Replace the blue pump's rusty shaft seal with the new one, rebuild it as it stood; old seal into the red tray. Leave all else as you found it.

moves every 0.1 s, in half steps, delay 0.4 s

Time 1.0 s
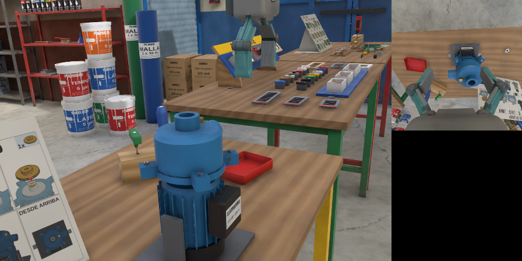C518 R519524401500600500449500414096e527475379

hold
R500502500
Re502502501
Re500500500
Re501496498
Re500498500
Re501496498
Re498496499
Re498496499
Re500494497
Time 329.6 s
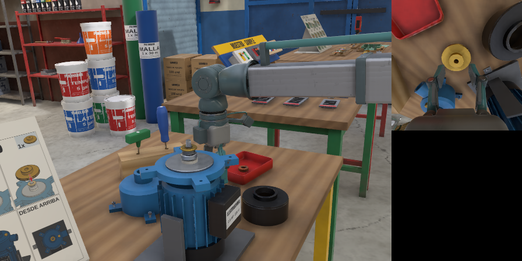C518 R502595455500600500546500411052e523536442

R500534500
R498542501
R498538501
R500532500
R500526500
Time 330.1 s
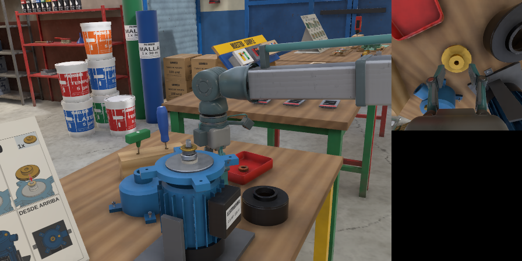C518 R503597455500600500546500411052e523538442

R500518500
hold
hold
R500500500500500500460
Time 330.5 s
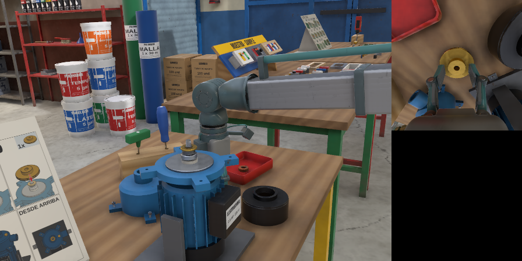C518 R502603455500600500546500411052e523544442

R500500500500500500460
R500500500500500500460
R500500500500500500460
R500500500500500500490
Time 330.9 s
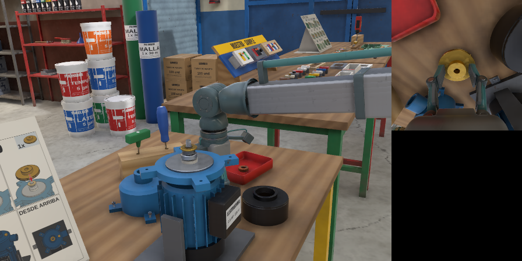C518 R502605455500600500546500411052e523545442

R500500500500500500490
R500500500500500500490
hold
hold
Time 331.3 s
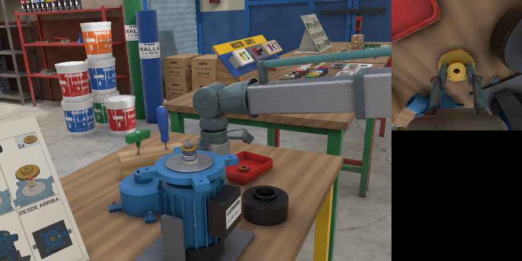C518 R502605455500600500546500411040e523545442

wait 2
R500476500
R499448498500498500500
R500414496500490500500
R498392489500476500500
R495378475500450500500
R490374459500424500500
R486374445500404500500
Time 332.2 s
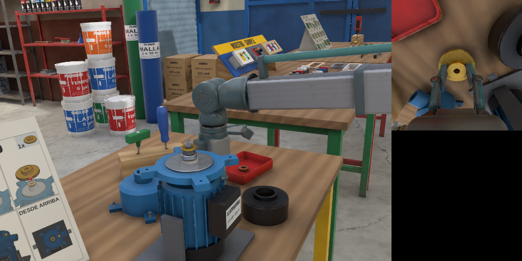C518 R502598455500600500548500412040e523539442

R485378435500396500500
R482380430500392500500
R480384423500392500500
R479390417500392500500
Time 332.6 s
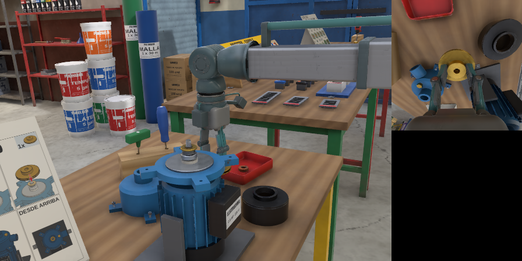C518 R501577449500600500577500436040e522520436

R478400408500392500500
R475412399500392500500
R472424389499392498500
R470446383499394498500
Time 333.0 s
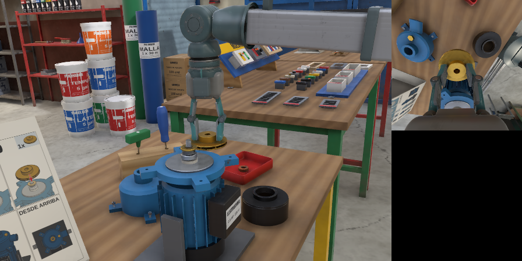C518 R498557437500600500600500495040e520503425

R472466382497398499500
R475488399498414501500
R482500422498434501500
R490504455500460500500
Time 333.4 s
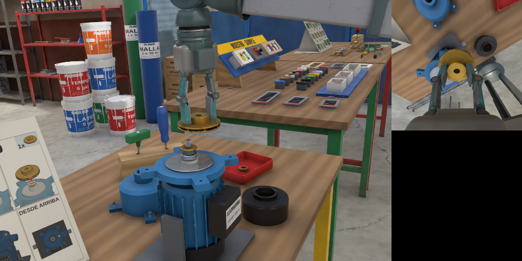C518 R493544419501600501583499555040e515491409

hold
R499500494
hold
hold
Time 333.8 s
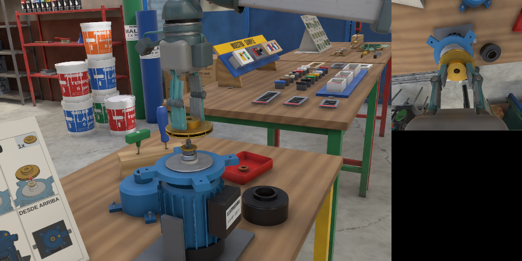C518 R490543404500600500553500585040e513491396

hold
R500510500
R500520500498500501500
R500526500
R500522500
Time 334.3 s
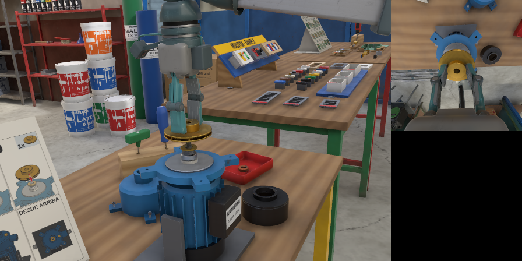C518 R489544403501600500551499586040e513491396

R500514500
hold
hold
R500502500500534500500
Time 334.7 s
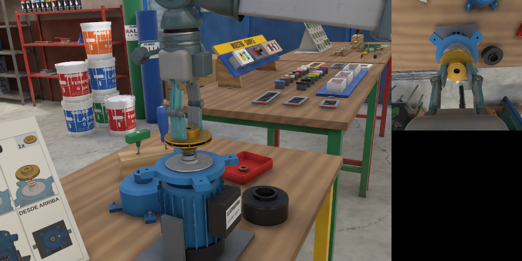C518 R489547403500600500551500586040e513494396

R500502500500570500500
R500502500500608500500
R500502500500630500500
R502502499500642500500
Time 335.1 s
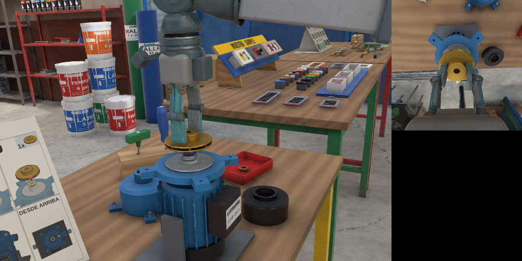C518 R489548403500600500554500584040e513495396

R502502499500646500500
R502502499500648500500
R500502500500648500500
R499500498500648500500
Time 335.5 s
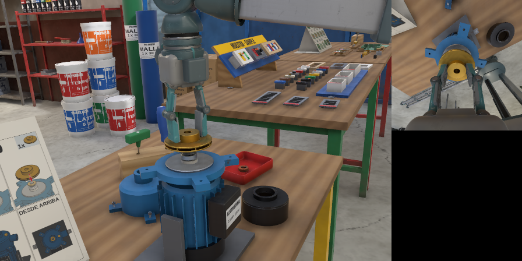C518 R489548404500600500596500529040e513495396

R499500498500648500500
R499500498500648500500
R499500498500648500500
R499500498500648500500
